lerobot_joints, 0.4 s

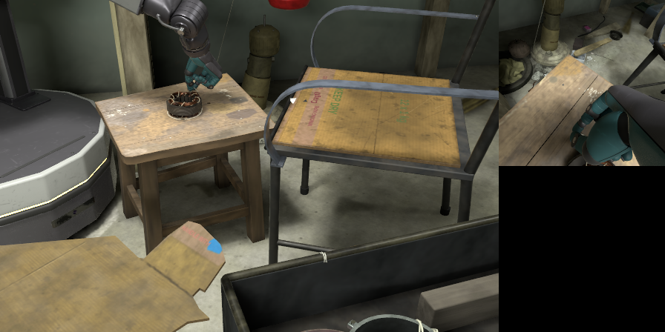R joints -25 64 137 28 -66 -51, 488 300 397, -42 -19 -89, 27 91 -32, 0, tips 18 43 120, 21 54 120, 5 29 74, -8 26 70, -17 29 63. Torso joints 373. Camera 1339 -636 939, -50 69 -53, 81 58 -1
{"j1.pos": -24.5, "j2.pos": 64.3, "j3.pos": 136.6, "j4.pos": 28.2, "j5.pos": -66.4, "j6.pos": -50.8, "grip.pos": 0, "thumb_x.pos": 18.5, "thumb_y.pos": 43.4, "thumb_z.pos": 120.4, "index_x.pos": 21.0, "index_y.pos": 54.0, "index_z.pos": 120.2, "middle_x.pos": 5.3, "middle_y.pos": 28.8, "middle_z.pos": 74.2, "ring_x.pos": -8.0, "ring_y.pos": 26.3, "ring_z.pos": 70.1, "little_x.pos": -17.1, "little_y.pos": 29.1, "little_z.pos": 62.8, "t1.pos": 373.4}

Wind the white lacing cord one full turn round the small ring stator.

{"j1.pos": -24.2, "j2.pos": 65.5, "j3.pos": 119.6, "j4.pos": 27.9, "j5.pos": -67.7, "j6.pos": -50.5, "grip.pos": 0, "thumb_x.pos": 19.6, "thumb_y.pos": 50.8, "thumb_z.pos": 117.3, "index_x.pos": 20.8, "index_y.pos": 45.4, "index_z.pos": 116.6, "middle_x.pos": 5.4, "middle_y.pos": 28.5, "middle_z.pos": 75.0, "ring_x.pos": -8.4, "ring_y.pos": 26.2, "ring_z.pos": 68.3, "little_x.pos": -16.2, "little_y.pos": 29.4, "little_z.pos": 63.7, "t1.pos": 373.3}
